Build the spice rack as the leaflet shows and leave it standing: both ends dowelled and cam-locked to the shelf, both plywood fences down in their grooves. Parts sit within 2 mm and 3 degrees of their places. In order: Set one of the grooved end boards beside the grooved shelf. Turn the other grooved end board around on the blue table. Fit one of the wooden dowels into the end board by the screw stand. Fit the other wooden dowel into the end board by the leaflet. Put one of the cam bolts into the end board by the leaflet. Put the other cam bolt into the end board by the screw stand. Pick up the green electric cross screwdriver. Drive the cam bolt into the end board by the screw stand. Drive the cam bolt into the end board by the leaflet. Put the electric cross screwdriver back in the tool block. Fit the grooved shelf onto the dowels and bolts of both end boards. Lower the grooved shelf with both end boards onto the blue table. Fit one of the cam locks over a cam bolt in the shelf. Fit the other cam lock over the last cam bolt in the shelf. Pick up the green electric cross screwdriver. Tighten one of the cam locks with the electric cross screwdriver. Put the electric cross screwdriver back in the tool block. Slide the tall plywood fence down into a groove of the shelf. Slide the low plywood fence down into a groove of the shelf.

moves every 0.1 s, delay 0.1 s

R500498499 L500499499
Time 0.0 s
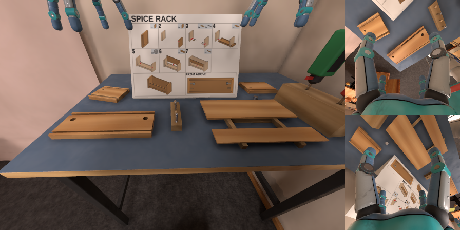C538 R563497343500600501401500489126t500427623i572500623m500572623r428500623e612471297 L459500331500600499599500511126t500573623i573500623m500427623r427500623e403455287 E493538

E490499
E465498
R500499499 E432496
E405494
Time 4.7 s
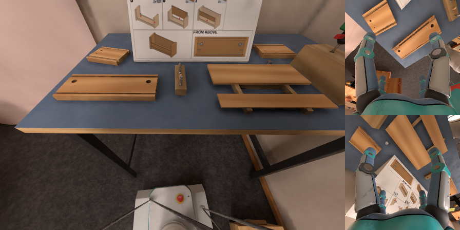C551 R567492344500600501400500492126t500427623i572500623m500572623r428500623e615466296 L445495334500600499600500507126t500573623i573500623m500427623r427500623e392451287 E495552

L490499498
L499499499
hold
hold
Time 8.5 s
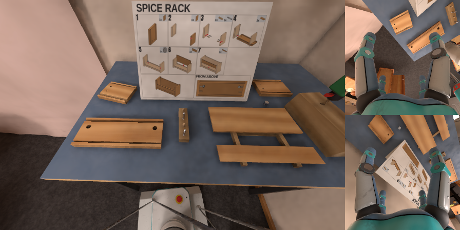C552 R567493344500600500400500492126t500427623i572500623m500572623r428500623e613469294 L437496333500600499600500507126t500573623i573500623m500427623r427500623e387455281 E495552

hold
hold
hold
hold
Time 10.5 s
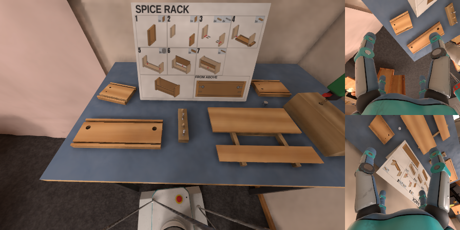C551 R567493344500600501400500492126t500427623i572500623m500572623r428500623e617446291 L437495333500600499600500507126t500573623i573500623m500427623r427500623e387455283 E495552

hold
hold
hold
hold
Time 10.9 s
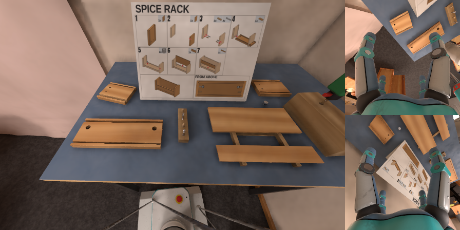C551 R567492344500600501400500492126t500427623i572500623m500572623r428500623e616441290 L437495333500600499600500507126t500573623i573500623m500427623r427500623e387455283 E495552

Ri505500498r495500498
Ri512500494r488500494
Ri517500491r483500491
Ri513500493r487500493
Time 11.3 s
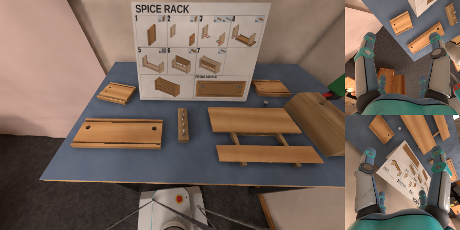C551 R567492344500600501400500492126t500427623i579500620m500572623r421500620e616441290 L437495333500600499600500507126t500573623i573500623m500427623r427500623e387455283 E495552

Ri511500492r489500492
hold
Ri506500495r494500495
Ri506500495r494500495
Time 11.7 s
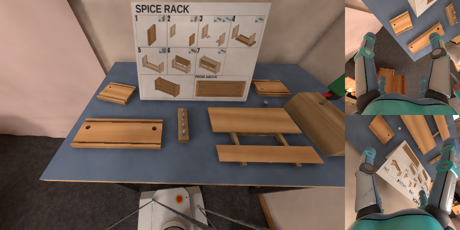C551 R567492344500600501400500492126t500427623i592500612m500572623r408500612e616441290 L437495333500600499600500507126t500573623i573500623m500427623r427500623e387455283 E495552

R504499498500502500500t500505500i504500497m500495500r496500497
R518503498499511500500
R534507497497521501500t500505500
R546510496497528501500t500504500m500496500
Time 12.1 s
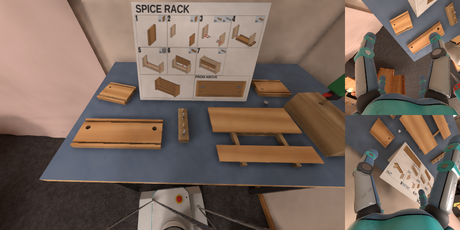C551 R572494343500600499400500504122t500432623i596500608m500568624r404500608e618441289 L437495333500600499600500507126t500573623i573500623m500427623r427500623e387455283 E495552

R552514496496531500500t500504500m500496500
R550520497497531500500t500503501m500494501
R545527499498531499500t500517502i498500502m500473502r502500502
R538537501500528498500t500504501i499500500m500492501r501500500e510509492
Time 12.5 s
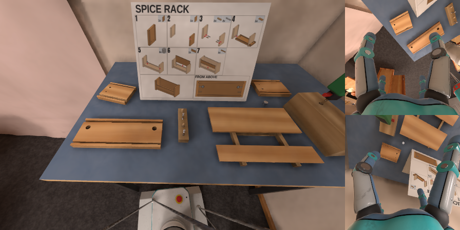C551 R594502342498600495413500548113t500436624i596500609m500562624r404500609e627445281 L437495333500600499600500507126t500573623i573500623m500427623r427500623e387455283 E495552

R532546504501526497500t500517501i498500502m500474500r502500502
R526551506502526497500t500491498i501500499m500514498r499500499
R520554507502527497500i503500497r497500497
R511555509502529498500i503500497r497500497
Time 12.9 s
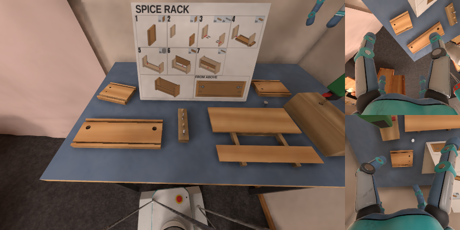C551 R607524345499600497440502580091t500445625i594500611m500549626r406500611e630451279 L437495333500600499600500507126t500573623i573500623m500427623r427500623e387455283 E495552

R503557510502531499500m500509498
R498559510502532499500i502500498r498500498e485530517
R496555510502531499500
R497542508501524500500
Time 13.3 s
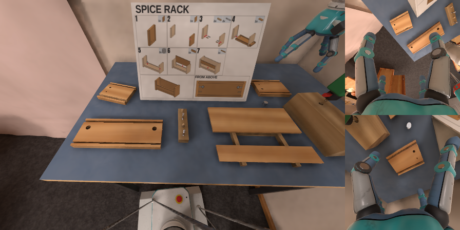C551 R608549350500600499483501598113t500436623i594500611m500563624r406500611e626464285 L437495333500600499600500507126t500573623i573500623m500427623r427500623e387455283 E495552

R498528505501516500500
R499514502501509500500i502500498r498500498
R499505500501504500500
R500500500
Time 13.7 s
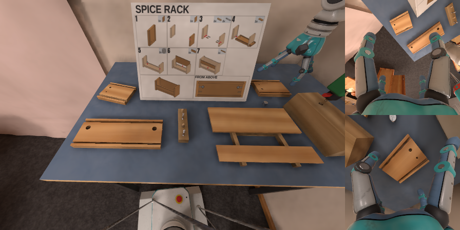C551 R608561352500600500505500600114t500436623i593500611m500563623r407500611e621473289 L437495333500600499600500507126t500573623i573500623m500427623r427500623e387455283 E495552

Ri502500498
Rr498500498
hold
Ri502500498
Rr498500498
Ri504500496r496500496
hold
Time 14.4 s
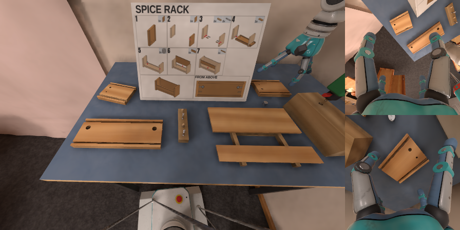C551 R608561352500600500505500600114t500436623i592500612m500563623r408500612e621473289 L437495333500600499600500507126t500573623i573500623m500427623r427500623e387455283 E495552

hold
hold
R500497499
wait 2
R500500498
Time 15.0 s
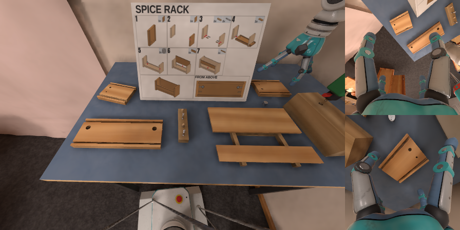C551 R608561352500600500505500600114t500436623i592500612m500563623r408500612e621473289 L437495333500600499600500507126t500573623i573500623m500427623r427500623e387455283 E495552

R499509498
R498520498
R498528499
R499530499
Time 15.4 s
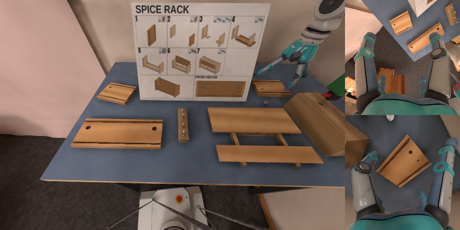C551 R607567352500600500505500600114t500436623i592500612m500563623r408500612e620476289 L437495333500600499600500507126t500573623i573500623m500427623r427500623e387455283 E495552

R499522499
R499513499
R500507499
R501505499
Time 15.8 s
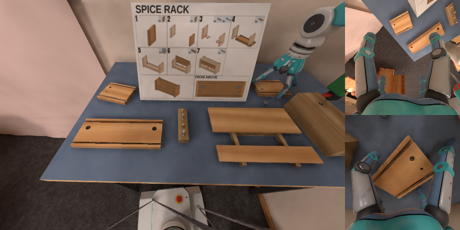C551 R606576352500600500505500600114t500436623i592500612m500563623r408500612e616484290 L437495333500600499600500507126t500573623i573500623m500427623r427500623e387455283 E495552

R500502499
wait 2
Rt500505500m500496500
hold
Rm500496500
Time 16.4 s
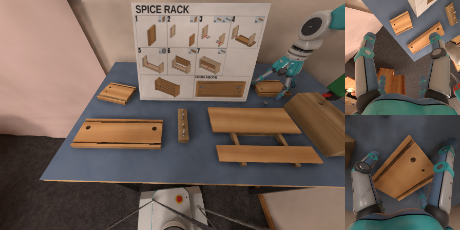C551 R607578352500600500505500600113t500437623i592500612m500563623r408500612e615485290 L437495333500600499600500507126t500573623i573500623m500427623r427500623e387455283 E495552

Rt500503500m500496500
Rm500496500
Rt500502500m500496500
Rt500502500m500496500
Rt500503500m500496500
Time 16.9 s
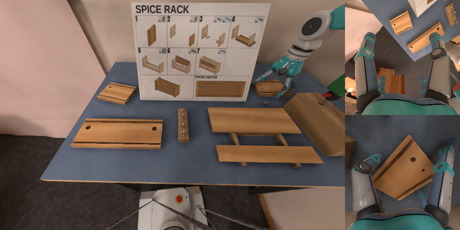C551 R607578352500600500505500600100t500443623i592500612m500556623r408500612e615485290 L437495333500600499600500507126t500573623i573500623m500427623r427500623e387455283 E495552

Rt500503500m500496500
Rt500503500m500495500
Rt500503500m500501500
Rt500503500
Rt500505500m500491500
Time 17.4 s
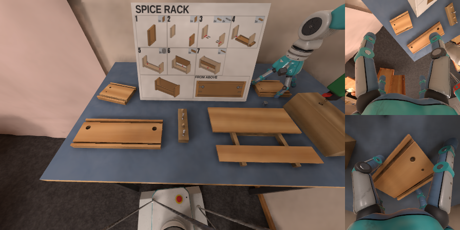C551 R607578352500600500505500600095t500446623i592500612m500554623r408500612e615485290 L437495333500600499600500507126t500573623i573500623m500427623r427500623e387455283 E495552

Rt500517499i502500499m500472497r498500499
Rt500528496i499500501m500456490r501500501
Rt500532494i496500503m500455487r504500503
Rt500534493i494500504m500455486r506500504
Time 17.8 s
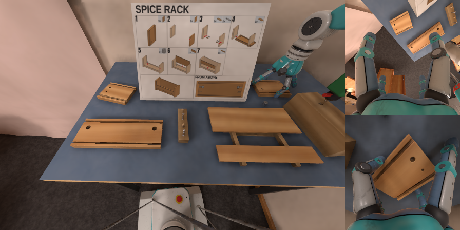C551 R607578352500600500505500600090t500447623i592500612m500551623r408500612e615485290 L437495333500600499600500507126t500573623i573500623m500427623r427500623e387455283 E495552

Ri494500504r506500504
Ri494500504r506500504
Ri494500504r506500504
hold
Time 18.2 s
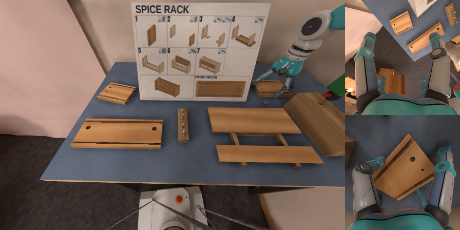C551 R607578351500600500505500600089t500448623i585500617m500551623r415500617e615485291 L437495333500600499600500507126t500573623i573500623m500427623r427500623e387455283 E495552

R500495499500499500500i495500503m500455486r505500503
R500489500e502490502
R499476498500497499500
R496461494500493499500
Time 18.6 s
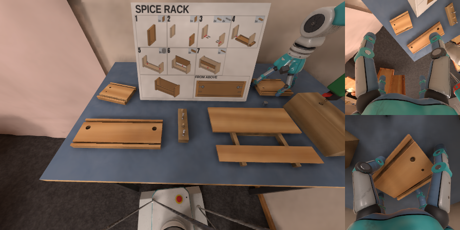C551 R606575351500600500503500600089t500448623i580500620m500551623r420500620e615483291 L437495333500600499600500507126t500573623i573500623m500427623r427500623e387455283 E495552

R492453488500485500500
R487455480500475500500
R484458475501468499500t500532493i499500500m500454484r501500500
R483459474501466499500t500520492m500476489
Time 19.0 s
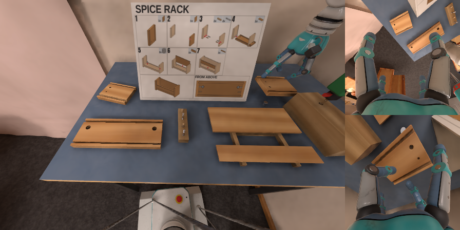C551 R602556345501600501475500597022t500478618i580500620m500513613r420500620e624469287 L437495333500600499600500507126t500573623i573500623m500427623r427500623e387455283 E495552

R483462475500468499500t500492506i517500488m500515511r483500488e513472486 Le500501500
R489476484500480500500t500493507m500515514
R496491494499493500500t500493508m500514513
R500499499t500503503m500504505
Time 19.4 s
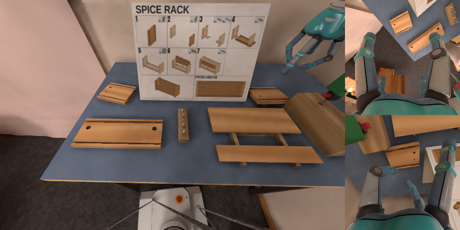C551 R597544337502600503441499581026t500477622i593500612m500516621r407500612e630458281 L437495333500600499600500507126t500573623i573500623m500427623r427500623e387455283 E495552

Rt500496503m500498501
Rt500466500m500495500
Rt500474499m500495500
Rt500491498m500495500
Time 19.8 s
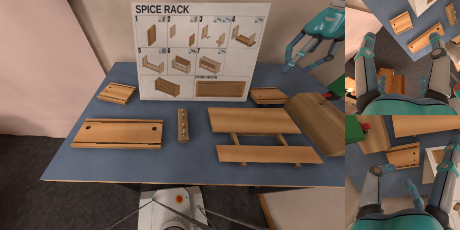C551 R597544337502600502441500581040t500462626i596500609m500515623r404500609e630458281 L437495333500600499600500507126t500573623i573500623m500427623r427500623e387455283 E495552

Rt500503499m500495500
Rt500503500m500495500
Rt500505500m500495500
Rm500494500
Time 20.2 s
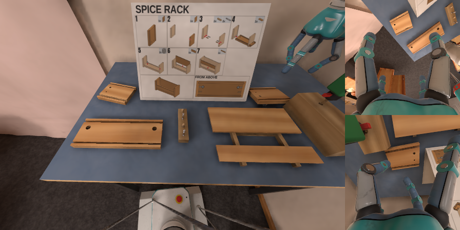C551 R597544337502600502441500581038t500459624i596500609m500510623r404500609e630458281 L437495333500600499600500507126t500573623i573500623m500427623r427500623e387455283 E495552

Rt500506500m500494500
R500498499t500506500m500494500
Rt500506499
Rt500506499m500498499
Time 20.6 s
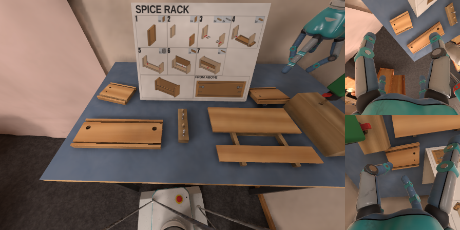C551 R597544337502600502441500581025t500466624i596500609m500504624r404500609e630458281 L437495333500600499600500507126t500573623i573500623m500427623r427500623e387455283 E495552

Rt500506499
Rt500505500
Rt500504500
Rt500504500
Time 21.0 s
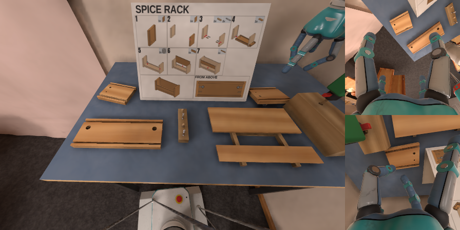C551 R597544337502600502441500581016t500473623i596500609m500503623r404500609e630458281 L437495333500600499600500507126t500573623i573500623m500427623r427500623e387455283 E495552

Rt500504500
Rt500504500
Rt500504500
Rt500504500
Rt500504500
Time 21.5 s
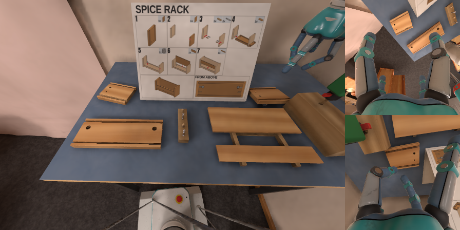C551 R597544337502600502441500581012t500478623i596500609m500503623r404500609e630458281 L437495333500600499600500507126t500573623i573500623m500427623r427500623e387455283 E495552

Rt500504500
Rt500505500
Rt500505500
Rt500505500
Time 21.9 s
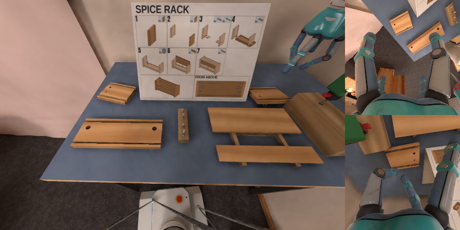C551 R597544337502600502441500581007t500482623i596500609m500503623r404500609e630458281 L437495333500600499600500507126t500573623i573500623m500427623r427500623e387455283 E495552

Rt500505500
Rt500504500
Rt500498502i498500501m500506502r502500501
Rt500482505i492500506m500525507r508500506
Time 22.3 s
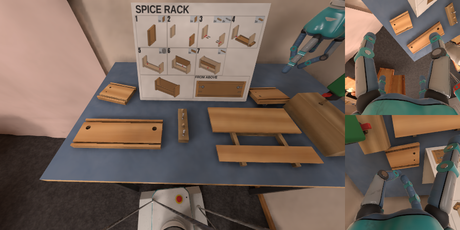C551 R597544337502600502441500581001t500488623i596500609m500503623r404500609e630458281 L437495333500600499600500507126t500573623i573500623m500427623r427500623e387455283 E495552

Rt500457506i484500511m500547507r516500511
Rt500451501i481500512m500557501r519500512
Rt500458495i483500509m500550494r517500509
Rt500476494
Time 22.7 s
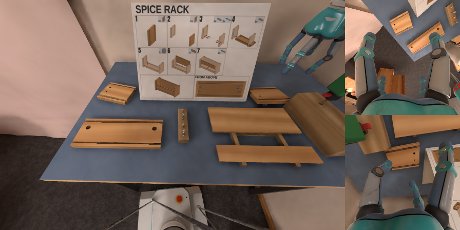C551 R597544337502600502441500581075t500453630i583500618m500541631r417500618e630458281 L437495333500600499600500507126t500573623i573500623m500427623r427500623e387455283 E495552

Rt500488496
Rm500507497
Rt500497499
R500499499
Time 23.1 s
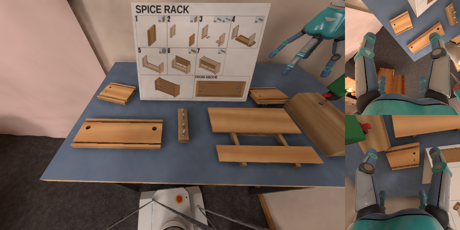C551 R597544337502600502441500581126t500429624i573500623m500571624r427500623e630458281 L437495333500600499600500507126t500573623i573500623m500427623r427500623e387455283 E495552

R500505499499505500500t500499500
R500513500498512500500
R499521501497518500500
R499526501497523499500
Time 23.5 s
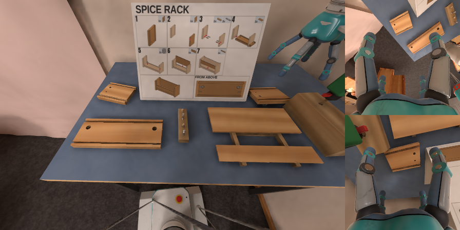C551 R597547337502600500448501585126t500427623i573500623m500573623r427500623e629460282 L437495333500600499600500507126t500573623i573500623m500427623r427500623e387455283 E495552

R499528501497525499500
R500527501496524500500
R500522501497520500500
R500515501498514500500
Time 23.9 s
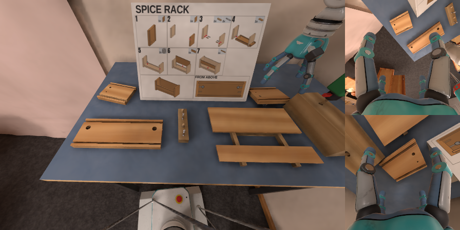C551 R596559338501600494482507598126t500427623i573500623m500573623r427500623e625468286 L437495333500600499600500507126t500573623i573500623m500427623r427500623e387455283 E495552

R500509500499508500500
R500504499500504500500
R500500500500502500500
R500499500
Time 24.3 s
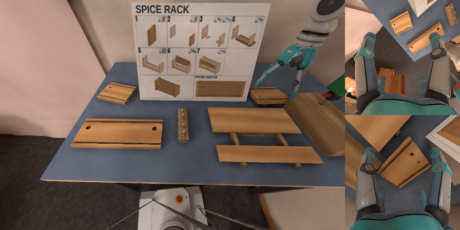C551 R596564339500600491497509600126t500427623i573500623m500573623r427500623e623472288 L437495333500600499600500507126t500573623i573500623m500427623r427500623e387455283 E495552

hold
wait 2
Rt500501499m500499500
hold
Rt500502499
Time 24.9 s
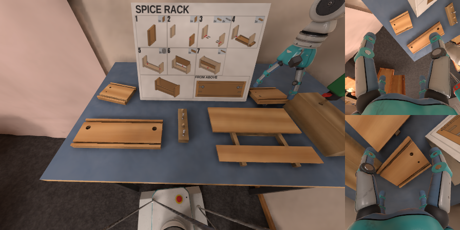C551 R596564339500600491497509600126t500428623i573500623m500572623r427500623e622473288 L437495333500600499600500507126t500573623i573500623m500427623r427500623e387455283 E495552

Rt500504500m500498500
Rt500505500
Rt500506501m500498500
Rt500506501m500497500
Rm500497500
Rt500502500m500497500
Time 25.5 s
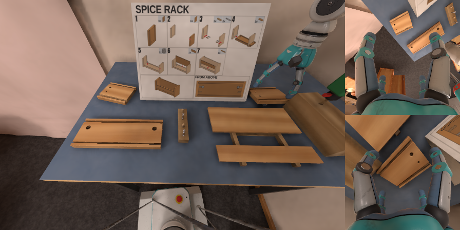C551 R596564339500600491497509600121t500435623i573500623m500569623r427500623e622472288 L437495333500600499600500507126t500573623i573500623m500427623r427500623e387455283 E495552

Rm500496500
Rm500496500
hold
R500500499
R500505499
R500511499
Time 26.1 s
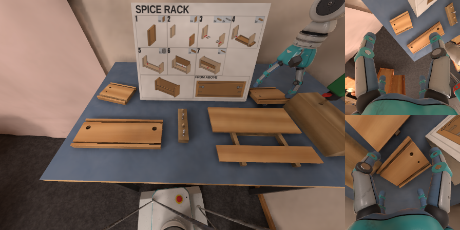C551 R596565339500600491497509600112t500437623i573500623m500563623r427500623e622473288 L437495333500600499600500507126t500573623i573500623m500427623r427500623e387455283 E495552

R500515499501501500500e495507503
R500514498
R499511498
R500509498
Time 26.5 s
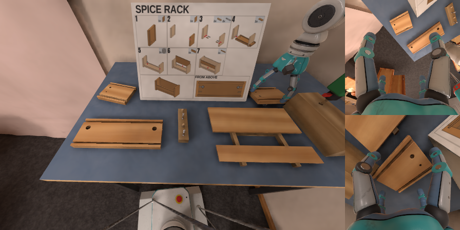C551 R596571339500600492498508600112t500437623i573500623m500563623r427500623e621476289 L437495333500600499600500507126t500573623i573500623m500427623r427500623e387455283 E495552

R501507499
R500506499
R500504499
R500502499
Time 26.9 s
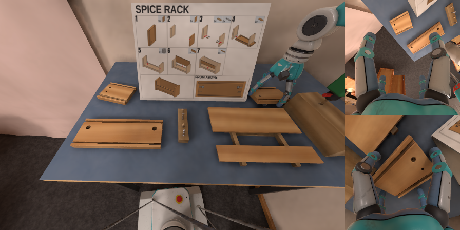C551 R596575338500600492498508600112t500437623i573500623m500563623r427500623e620478289 L437495333500600499600500507126t500573623i573500623m500427623r427500623e387455283 E495552

hold
R500499499
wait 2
Rt500511501i494500501m500486501r506500501
Rt500519502m500483502
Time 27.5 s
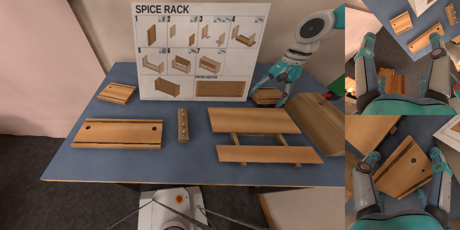C551 R596576338500600492498508600112t500437623i573500623m500562623r427500623e619479289 L437495333500600499600500507126t500573623i573500623m500427623r427500623e387455283 E495552

Rt500519502i494500501m500484502r506500501
Rt500515500i494500501m500484500r506500501
Rt500519499i493500501m500484500r508500501
Rt500522499i493500501m500483500
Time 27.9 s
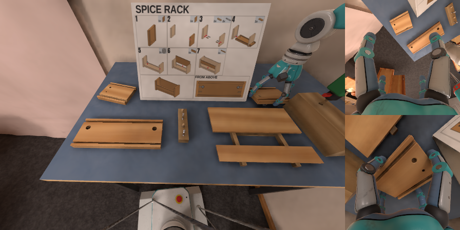C551 R596576338500600492498508600091t500449625i567500623m500554625r432500623e619479289 L437495333500600499600500507126t500573623i573500623m500427623r427500623e387455283 E495552

Rt500526498
hold
Rt500526497i494500501m500481500
hold
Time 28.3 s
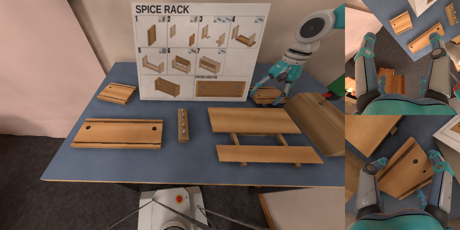C551 R596576338500600492498508600090t500453627i567500623m500557624r433500623e619479289 L437495333500600499600500507126t500573623i573500623m500427623r427500623e387455283 E495552

hold
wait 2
R500496499
R501491499
R502482501
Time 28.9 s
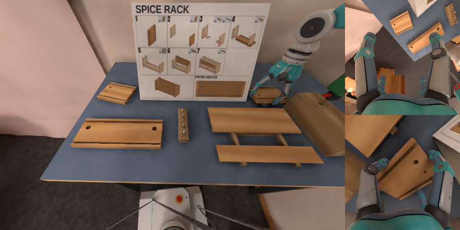C551 R596575338500600492498508600090t500455627i567500623m500559624r433500623e620479289 L437495333500600499600500507126t500573623i573500623m500427623r427500623e387455283 E495552

R503473502
R505463501
R507454500501500500500
R510447497e517466486
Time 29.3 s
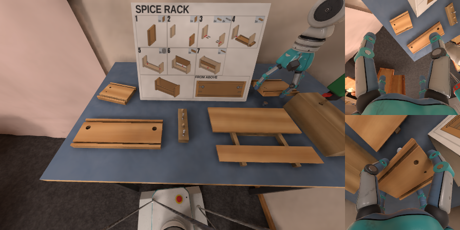C551 R598565339500600492498508600090t500455627i567500623m500559624r433500623e623472287 L437495333500600499600500507126t500573623i573500623m500427623r427500623e387455283 E495552

R511443494502500500500e517465483
R506447492502499500500e515470483
R498456490501496500500e510475486
R484470486500485500500
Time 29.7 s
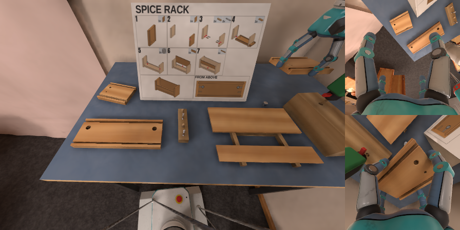C551 R601542337500600495497505600090t500455627i567500623m500559624r433500623e630458280 L437496333500600499600500507126t500573623i573500623m500427623r427500623e387455283 E495552

R470485482499473501500
R460495481499468501500
R456501479499468501500
R454503478499468502500
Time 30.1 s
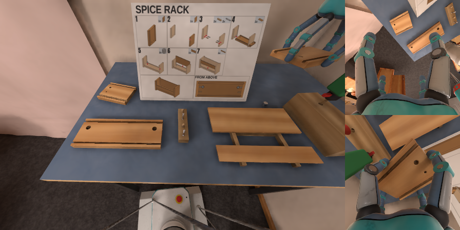C551 R590534330502600495464505593090t500455627i567500623m500559624r433500623e630454279 L437496333500600499600500507126t500573623i573500623m500427623r427500623e387455283 E495552

R453502478499467502500
R454501478499468501500e481503519
R455502478499468501500e478502520
R454502478499468502500
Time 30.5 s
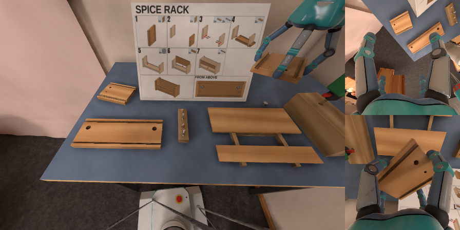C551 R569536321503600494424506564090t500455627i567500623m500559624r433500623e624456286 L437496333500600499600500507126t500573623i573500623m500427623r427500623e387455283 E495552

R454502478499468502500
R454501478499468501500
R455502478499468501500
R454502478499469501500
